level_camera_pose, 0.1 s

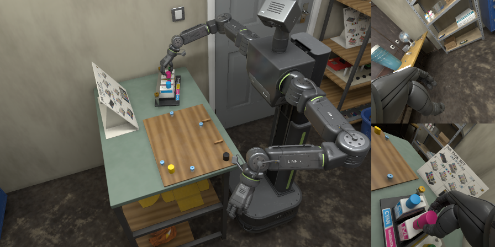R -182 965 1476, 0 100 0, -84 0 -55, 24, tips 12 18 105, 20 55 105, 5 55 105, -8 36 47, -18 35 43. L 109 896 503, 0 100 0, 61 0 80, 39, tips 13 -13 105, 20 -65 106, 6 -65 105, -9 -34 56, -18 -33 50. Base. Camera 1127, -5 69 72, 100 7 0
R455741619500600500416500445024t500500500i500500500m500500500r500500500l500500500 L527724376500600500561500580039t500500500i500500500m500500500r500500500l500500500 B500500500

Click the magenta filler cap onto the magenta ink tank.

R455743619500600500416500445009t503521494i498490497m500490496r500499500l501499501 Lm500499500l500500499
